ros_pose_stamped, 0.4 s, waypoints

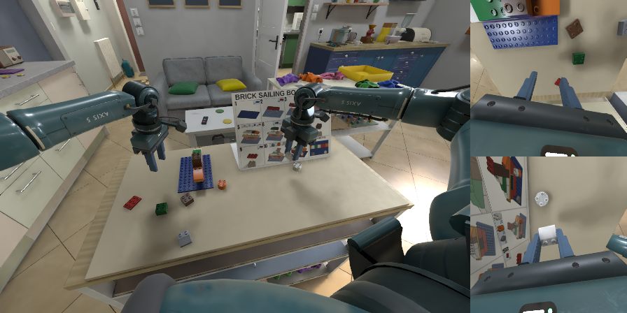R 461 -402 119, 0 1 -100, -99 -13 0, 30. L 568 37 146, 5 10 -99, -87 49 0, 45. Base. Head -23 40. Camera 107 -33 503, 70 -30 -64, -39 -92 0
right_pose: {position: {x: 0.4606, y: -0.4025, z: 0.1191}, orientation: {x: -0.752, y: 0.659, z: 0.002, w: 0.003}}
right_gripper: {position: 0.0301}
left_pose: {position: {x: 0.5678, y: 0.0368, z: 0.1464}, orientation: {x: -0.502, y: 0.863, z: 0.030, w: 0.047}}
left_gripper: {position: 0.0451}
base: {forward: 0.0000, left: 0.0000, turn_left: 0.000}
head: {pan: -0.400, tilt: 0.701}

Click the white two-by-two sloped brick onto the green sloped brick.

right_pose: {position: {x: 0.5058, y: -0.3134, z: 0.1333}, orientation: {x: -0.886, y: 0.464, z: 0.004, w: 0.005}}
right_gripper: {position: 0.0007}
left_pose: {position: {x: 0.5637, y: 0.0766, z: 0.1230}, orientation: {x: -0.703, y: 0.711, z: 0.026, w: 0.025}}
base: {forward: 0.0000, left: 0.0002, turn_left: 0.000}
